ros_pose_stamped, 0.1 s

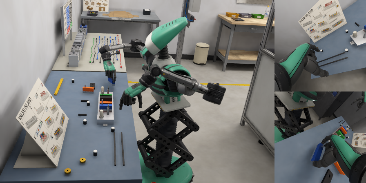R 345 -246 75, -1 0 -100, -22 98 0, 49, tips 15 2 125, 15 88 122, 7 44 63, -10 42 56, -22 41 51. L 379 423 222, 0 0 -100, -100 -1 0, 59, tips 15 3 125, 15 -97 125, 6 -44 74, -10 -40 66, -21 -39 59. Base. Camera 713 1592 897, -27 -86 -44, -96 26 7
right_pose: {position: {x: 0.3451, y: -0.2457, z: 0.0748}, orientation: {x: 0.112, y: -0.994, z: -0.001, w: 0.005}}
right_gripper: {position: 0.0485}
right_thumb: {thumb_x: 0.0146, thumb_y: 0.0024, thumb_z: 0.1246}
right_index: {index_x: 0.0147, index_y: 0.0876, index_z: 0.1217}
right_middle: {middle_x: 0.0065, middle_y: 0.0442, middle_z: 0.0629}
right_ring: {ring_x: -0.0100, ring_y: 0.0422, ring_z: 0.0560}
right_little: {little_x: -0.0217, little_y: 0.0411, little_z: 0.0510}
left_pose: {position: {x: 0.3790, y: 0.4233, z: 0.2224}, orientation: {x: -0.709, y: 0.705, z: 0.000, w: 0.001}}
left_gripper: {position: 0.0591}
left_thumb: {thumb_x: 0.0152, thumb_y: 0.0034, thumb_z: 0.1245}
left_index: {index_x: 0.0148, index_y: -0.0974, index_z: 0.1254}
left_middle: {middle_x: 0.0063, middle_y: -0.0439, middle_z: 0.0742}
left_ring: {ring_x: -0.0101, ring_y: -0.0402, ring_z: 0.0661}
left_little: {little_x: -0.0211, little_y: -0.0393, little_z: 0.0592}
base: {forward: 0.0000, left: 0.0000, turn_left: 0.000}

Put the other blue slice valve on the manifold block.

right_pose: {position: {x: 0.3814, y: -0.2194, z: 0.0912}, orientation: {x: 0.003, y: -1.000, z: -0.002, w: 0.005}}
right_gripper: {position: 0.0333}
right_thumb: {thumb_x: 0.0152, thumb_y: 0.0215, thumb_z: 0.1244}
right_index: {index_x: 0.0160, index_y: 0.0705, index_z: 0.1199}
right_middle: {middle_x: 0.0065, middle_y: 0.0446, middle_z: 0.0626}
right_ring: {ring_x: -0.0100, ring_y: 0.0432, ring_z: 0.0556}
right_little: {little_x: -0.0211, little_y: 0.0405, little_z: 0.0513}
left_pose: {position: {x: 0.3796, y: 0.4237, z: 0.2220}, orientation: {x: -0.709, y: 0.705, z: 0.000, w: 0.000}}
left_gripper: {position: 0.0586}
left_thumb: {thumb_x: 0.0154, thumb_y: 0.0032, thumb_z: 0.1247}
left_index: {index_x: 0.0149, index_y: -0.0975, index_z: 0.1260}
left_middle: {middle_x: 0.0063, middle_y: -0.0439, middle_z: 0.0743}
left_ring: {ring_x: -0.0101, ring_y: -0.0403, ring_z: 0.0652}
left_little: {little_x: -0.0208, little_y: -0.0394, little_z: 0.0594}
base: {forward: 0.0001, left: 0.0001, turn_left: 0.000}
